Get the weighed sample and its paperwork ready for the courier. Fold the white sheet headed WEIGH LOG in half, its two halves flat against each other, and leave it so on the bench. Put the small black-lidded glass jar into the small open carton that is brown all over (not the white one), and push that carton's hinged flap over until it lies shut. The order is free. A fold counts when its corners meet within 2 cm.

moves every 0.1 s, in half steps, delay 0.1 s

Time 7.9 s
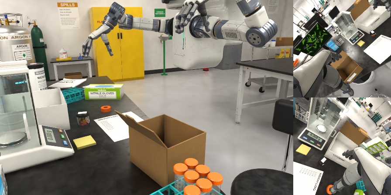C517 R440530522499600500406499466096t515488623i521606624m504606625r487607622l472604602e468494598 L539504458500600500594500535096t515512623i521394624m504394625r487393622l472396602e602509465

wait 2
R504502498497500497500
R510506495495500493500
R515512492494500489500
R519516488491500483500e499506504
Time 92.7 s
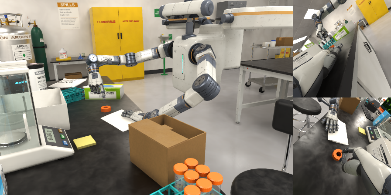C517 R427596572508599511521509403000t532578594i529610622m505541564r490537559l478537555e470553624 L482628522469587538555549432027t556396574i526361602m504346602r482355597l460377585e553558460

L500484500
L500484500499500499500
L500482500i500501500
L500482500i500497496
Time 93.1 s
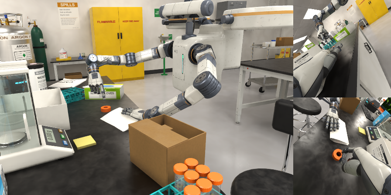C517 R427596572508599511521509403000t532578594i529610622m505541564r490537559l478537555e470553624 L482624521470588537555548432028t556396574i527359600m504346602r482355597l460377585e554555459

L501482499
L500478497
L500474500
L500474500
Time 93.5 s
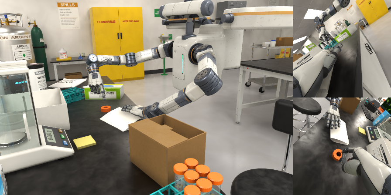C517 R427596572508599511521509403000t532578594i529610622m505541564r490537559l478537555e470553624 L482619521469588537555548432028t556396574i526359600m504346602r482355597l460377585e554552458

L500474500i500501500
L500480500
L500488500i500497496
hold
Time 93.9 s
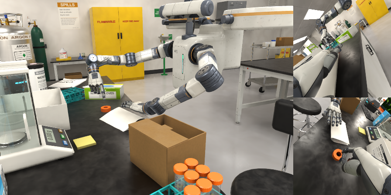C517 R427596572508599511521509403000t532578594i529610622m505541564r490537559l478537555e470553624 L482615521469588537555548432027t556396574i526362603m504346602r482355597l460377585e555548457

L500498500
hold
hold
R505498494500498500500 L504496496500498500500
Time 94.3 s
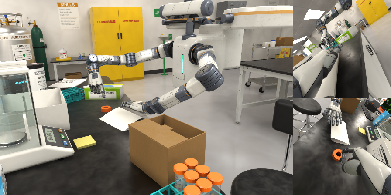C517 R427596572508599511521509403000t532578594i529610622m505541564r490537559l478537555e470553624 L482614521469588537556548432028t556396574i526360601m504346602r482355597l460377585e555548457

R515496487 L509490490
R529492475499494499500 L519478479501496501500
R541490464498490496500 L530470470501492501500
R558486452497488494500e500506497 L542466457501490501500
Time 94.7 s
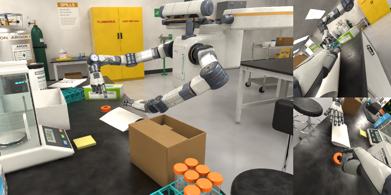C517 R432595568508599511525508403000t532578594i529610622m505541564r490537559l478537555e471554624 L485611518468587537557549434028t556396574i526360601m504346602r482355597l460377585e559546456

R569488443497488494500e500506497 L553468448500488500500
R573496439498490496500e503510494 L560474444500488500500
R574504438 L560480444500488500500
R574514438499498499500 L552486450499490499500
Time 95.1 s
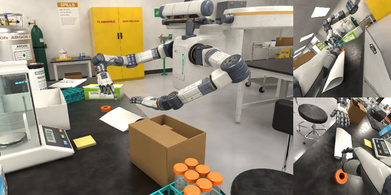C517 R447593555511599510533506406000t532578594i529610622m505541564r490537559l478537555e471555623 L497604507464587534563550440028t556396574i526360601m504346602r482355597l460377585e578540456

R571520441 L542490460499492499500
R564524448 L529492472
R555528455 L518496484500498497500
R534532472 L507500493
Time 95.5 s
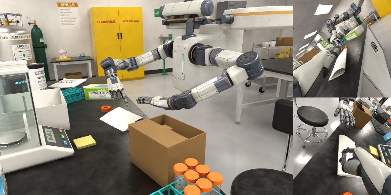C517 R461598543511599510533506406000t532578594i529610622m505541564r490537559l478537555e472560620 L506602499463587532566549443028t556396574i526360601m504346602r482355597l460377585e593538460

R517534488 L501500499
R508532497
R507528501
R506522503
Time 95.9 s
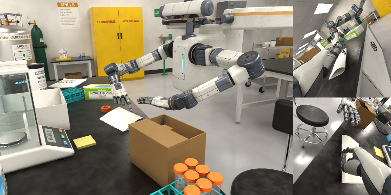C517 R465606541511599509533505406000t532578594i529610622m505541564r490537559l478537555e474565619 L506602499464588531567548443028t556396574i526360601m504346602r482355597l460377585e594538460

R506518505
R506516505
R506516505
R504516504
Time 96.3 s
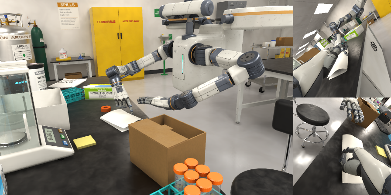C517 R467609541511599509533505406000t532578594i529610622m505541564r490537559l478537555e474566620 L506602499464588531567548443028t556396574i526360601m504346602r482355597l460377585e594538460

R503512503
R501506501
R501502501
hold
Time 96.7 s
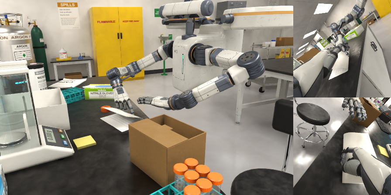C517 R467611542511599509533505406000t532578594i529610622m505541564r490537559l478537555e475567620 L506602499464588531567548443028t556396574i526360601m504346602r482355597l460377585e594538460

hold
hold
R500506500
R501512499
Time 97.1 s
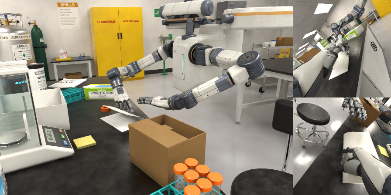C517 R467612542511599509533505406000t532578594i529610622m505541564r490537559l478537555e475567621 L506602499464588531567548443028t556396574i526360601m504346602r482355597l460377585e594538460

R503514500
R503516500
R503516503
hold
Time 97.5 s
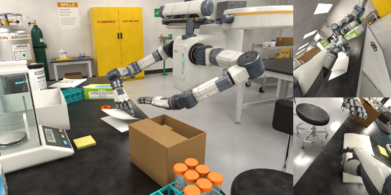C517 R468612541511599507533503406000t532578594i529611621m505541564r490537559l478537555e476568621 L506602499463588531567548443028t556396574i526360601m504346602r482355597l460377585e594538460

R503514503
Ri499497501
R501516501
Ri499496502
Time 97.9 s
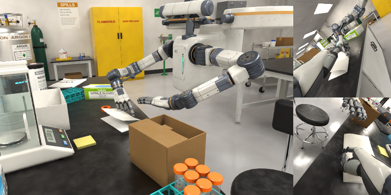C517 R468613542512599507533502406000t532578594i529612620m505541564r490537559l478537555e476568621 L506602499463588531567548443028t556396574i526360601m504346602r482355597l460377585e594538460

hold
Ri498496502
Ri498496502
Ri498495502
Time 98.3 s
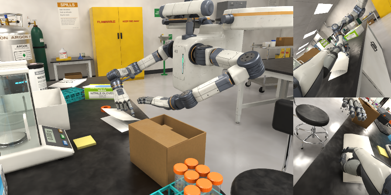C517 R468613541512599506533502406000t532578594i529611621m505541564r490537559l478537555e476568621 L506602499463588531567548443028t556396574i526360601m504346602r482355597l460377585e594538460

hold
hold
Ri497495502
R502518504
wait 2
Ri497494502 L492504500
L482510505
L466522510501502501500
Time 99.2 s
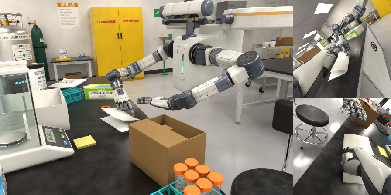C517 R468613541512599506533501406000t532578594i529611621m505541564r490537559l478537555e476569621 L505602499463588531567548443028t556396574i526360601m504346602r482355597l460377585e593538460

L453530516
L441536519501502501500
L440542521501504501500i501497496
L453544519
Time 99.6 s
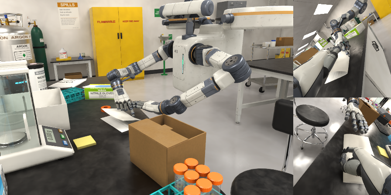C517 R468613541512599506533501406000t532578594i529610621m505541564r490537559l478537555e476569621 L494609503463587533565550442028t556396574i526360601m504346602r482355597l460377585e579540456

L471542514
Ri497494502 L486538509
L493532505
Ri497493503 L497528503
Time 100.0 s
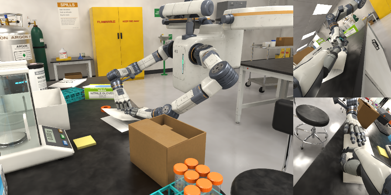C517 R468613541512599506533501406000t532578594i529611621m505541564r490537559l478537555e476569621 L489618505463587534564550442028t556396574i527360601m504346602r482355597l460377585e567546455

R502516504 L501526501
L503524503
L503524503
R500518506 L503522503
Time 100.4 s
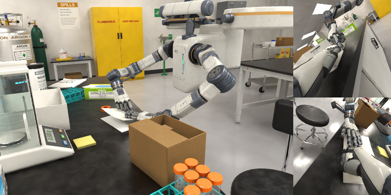C517 R468613541512599506533501406000t532578594i528610621m505541564r490537559l478537555e476569621 L489623506463587533564550442028t556396574i527360601m504346602r482355597l460377585e566549456

L503520500499500499500
Ri498493502 L500518500
L500514500
L500508500
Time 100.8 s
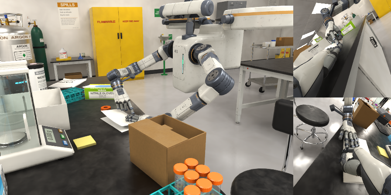C517 R468613541512599506533501406000t532578594i529610621m505541564r490537559l478537555e476569621 L490627506464587533564549441028t556396574i527360601m504346602r482355597l460377585e565552456

hold
Ri498493503
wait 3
R500512506511500502500
R500506506513500504500
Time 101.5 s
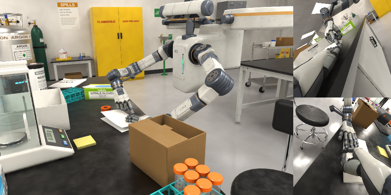C517 R468612541512599507533502406000t532578594i528611621m505541564r490537559l478537555e476568621 L490628506464587533564549441028t556396574i527360601m504346602r482355597l460377585e564552457

R499496504513500504500
R496482504513500504500i498492503
R494464503i499494502
R492448503i501502499
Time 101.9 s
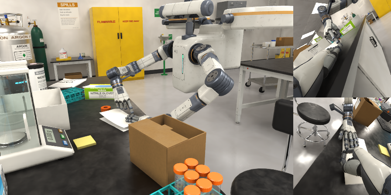C517 R467608542511599513533509406000t532578594i527603624m505541564r490537559l478537555e474566619 L490628506464587533564549441028t556396574i527360601m504346602r482355597l460377585e564552457

R472448515i502506498 L501496501
R447452530i502506498 L501492501
R430460544 L500490500
R423468551 L499488501
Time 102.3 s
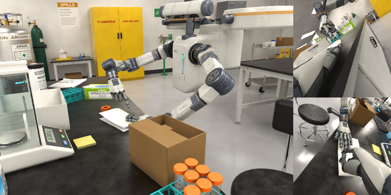C517 R459599547510599513533509406000t532578594i529609622m505541564r490537559l478537555e472561620 L490627506464587533564549441028t556396574i527360601m504346602r482355597l460377585e565552456

R420478554500502500500 L499484501
R419486558499504501500 L500480500
R422494561499508504500 L499480499
R426504562500512506500 L499478499
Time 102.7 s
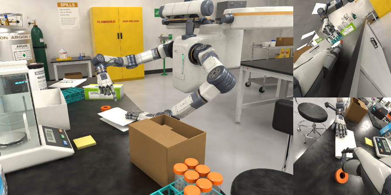C517 R440594561510599512529509405000t532578594i529609622m505541564r490537559l478537555e471555623 L490622506463587533564549441028t556396574i527360601m504346602r482355597l460377585e566549456

R436508555500512506500 L501474499
R447508546500510503500 L503464497
R464506533500506503500 L510452493
R480504519500504503500 L521446486
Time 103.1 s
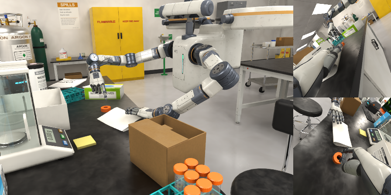C517 R429596570509599511522509403000t532578594i529609622m505541564r490537559l478537555e470554623 L490616506463587533564549441028t556396574i527360601m504346602r482355597l460377585e568546455

R490502507 L540450480
L554456474500498500500
L556464475500496497500
L547472481500496497500
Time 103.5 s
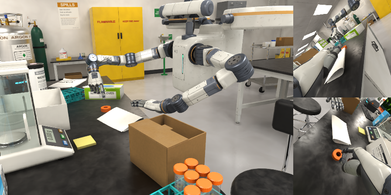C517 R427596572508599511521509403000t532578594i529609622m505541564r490537559l478537555e470553623 L501605501463587532566549442028t556396574i527360601m504346602r482355597l460377585e586539458

L533482485
R500500500 L521490489
L510496495
hold
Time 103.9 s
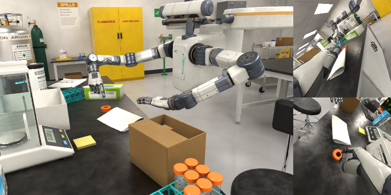C517 R427596572508599511521509403000t532578594i529609622m505541564r490537559l478537555e470553623 L506602498463588532566548443028t556396574i527360601m504346602r482355597l460377585e594538460

hold
hold
L492504506
L482508511500502500500
L470514518500506500500
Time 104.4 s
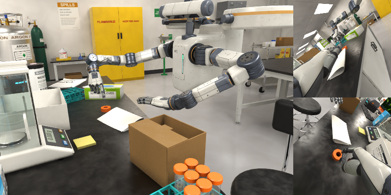C517 R427596572508599511521509403000t532578594i529609622m505541564r490537559l478537555e470553623 L505602499464588532567548443028t556396574i527360601m504346602r482355597l460377585e593538460

L456520527500508500500
L442526536501508501500
L436530539501508501500
L435532541500510503500
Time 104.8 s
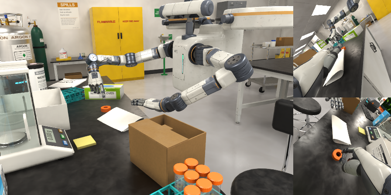C517 R427596572508599511521509403000t532578594i529609622m505541564r490537559l478537555e470553623 L496606505465587534563549440028t556396574i527360601m504346602r482355597l460377585e578540456

L439532539500510503500
L452534534
L466534525
L475532521
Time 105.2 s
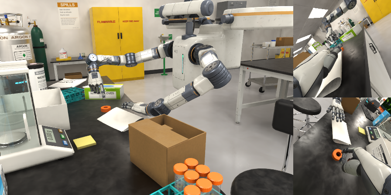C517 R427596572508599511521509403000t532578594i529609622m505541564r490537559l478537555e470553623 L482615514467587537559550436028t556396574i527360601m504346602r482355597l460377585e558548456

L481530518
L489526515
L496522510
L503518508500500500500
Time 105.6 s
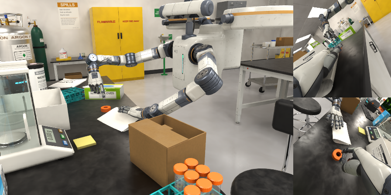C517 R427596572508599511521509403000t532578594i529609622m505541564r490537559l478537555e470553623 L479620517466587537559550436028t556396574i527360601m504346602r482355597l460377585e554552458

L506518508
L509516508
L509514508499500499500
L509514508
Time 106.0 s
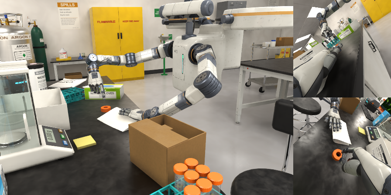C517 R427596572508599511521509403000t532578594i529609622m505541564r490537559l478537555e470553623 L480625519467587536559549436028t556396574i527360601m504346602r482355597l460377585e554555459

L507514507
L507514504
L507512504499500499500
hold
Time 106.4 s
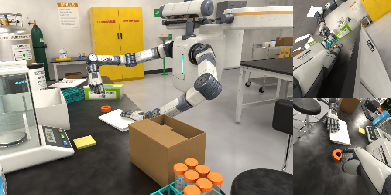C517 R427596572508599511521509403000t532578594i529609622m505541564r490537559l478537555e470553623 L482627520467587536559549436028t556396574i527360601m504346602r482355597l460377585e555557459

hold
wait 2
L500496500
L501492501501500501500
L501488501
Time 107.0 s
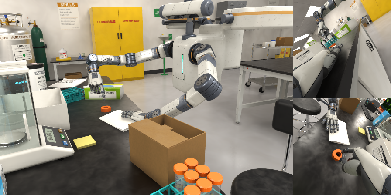C517 R427596572508599511521509403000t532578594i529609622m505541564r490537559l478537555e470553623 L482628520468588535559548435028t556396574i527360601m504346602r482355597l460377585e555557459

L503488503
L502488504
L502490504501500501500
L503490503
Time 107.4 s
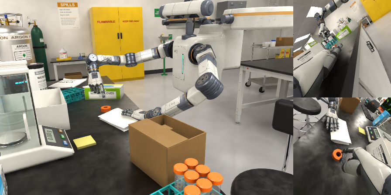C517 R427596572508599511521509403000t532578594i529609622m505541564r490537559l478537555e470553623 L483625521467587536559549436028t556396574i527360601m504346602r482355597l460377585e556556458

L504490504
L503490503
L501492501
L501492501
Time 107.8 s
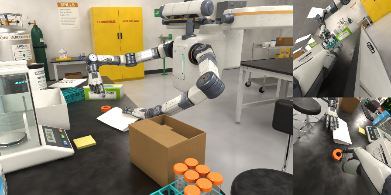C517 R427596572508599511521509403000t532578594i529609622m505541564r490537559l478537555e470553623 L483623522466587536559550436028t556396574i527360601m504346602r482355597l460377585e557555458

L501492501
L500492500
L500492500
L500492500
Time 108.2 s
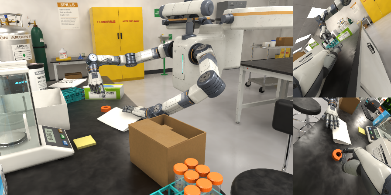C517 R427596572508599511521509403000t532578594i529609622m505541564r490537559l478537555e470553623 L483621522466587536559550436028t556396574i527360601m504346602r482355597l460377585e557554458

L500490500
L500482500
L501476499
L500476500
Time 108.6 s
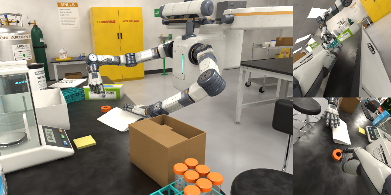C517 R427596572508599511521509403000t532578594i529609622m505541564r490537559l478537555e470553623 L483618522466587536559550436028t556396574i527360601m504346602r482355597l460377585e558551457

L501480501
hold
hold
L500500500
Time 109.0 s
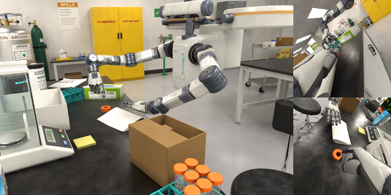C517 R427596572508599511521509403000t532578594i529609622m505541564r490537559l478537555e470553623 L484614522466587536559550436028t556396574i527360601m504346602r482355597l460377585e558549456

hold
R500498500 L500498500
R501492501 L504494496
R501484501 L511486488500498500500
R506466503499500499500 L523472478500494500500
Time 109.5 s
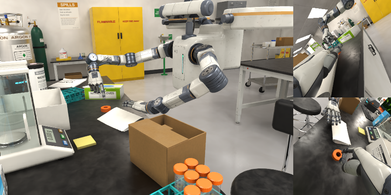C517 R427595572508599511521509403000t532578594i529609622m505541564r490537559l478537555e470553624 L484613521466587536559550436028t556396574i527360601m504346602r482355597l460377585e559549456

R510450504e498478514 L537462469499492499500
R513436504497500500500e496474516 L551452454499492499500
R516428504496500499500e496470516 L557450444499490499500
R516432501e498476509 L560454441499488499500
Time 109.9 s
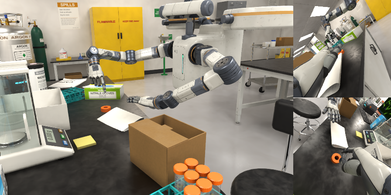C517 R430583573508599509521507403000t532578594i529609622m505541564r490537559l478537555e470549626 L493604513464587534563549440028t556396574i527360601m504346602r482355597l460377585e571541455

R514444499499500499500e497482503 L560460441498490496500
R510462498e497486500 L554468444497492494500
R506478500 L548478451497492494500
R501490499 L533484465498494496500
